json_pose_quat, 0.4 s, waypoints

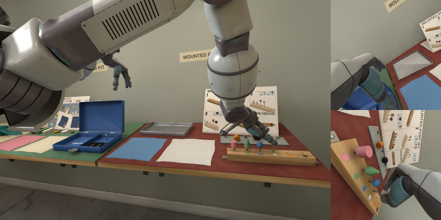R 599 -821 91, -1 -76 -65, 100 2 -3, 2, tips 22 40 154, 24 74 156, 8 51 83. L 688 -81 352, 0 0 -100, -100 0 0, 119, tips 22 14 152, 30 -130 154, 6 -130 154. Base. Camera -203 -653 412, 92 33 -21, 32 -94 -9
{"right": {"position": [0.599, -0.821, 0.091], "rotation": [0.289, 0.634, 0.651, -0.302], "gripper": 0.002, "thumb": [0.022, 0.040, 0.154], "index": [0.024, 0.074, 0.156], "middle": [0.008, 0.051, 0.083]}, "left": {"position": [0.688, -0.081, 0.352], "rotation": [0.002, 0.707, -0.707, 0.000], "gripper": 0.119, "thumb": [0.022, 0.014, 0.152], "index": [0.030, -0.130, 0.154], "middle": [0.006, -0.130, 0.154]}, "base": [0.000, 0.000, 0.000]}

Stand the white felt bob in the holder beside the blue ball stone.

{"right": {"position": [0.599, -0.821, 0.088], "gripper": 0.000, "thumb": [0.024, 0.048, 0.152], "index": [0.025, 0.066, 0.153], "middle": [0.008, 0.051, 0.082]}, "left": {"rotation": [0.000, 0.707, -0.707, 0.000]}}
